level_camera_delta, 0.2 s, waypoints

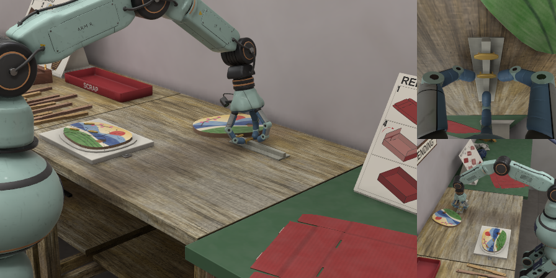R 127 643 1702, 17 97 -18, 96 -13 24, 44, tips 0 -30 132, 26 15 132, -26 15 132. Base. Camera 660, 0 35 94, 100 -1 0

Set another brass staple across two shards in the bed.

R500500500500501501490t500506500i496498500m504498500 B500500500
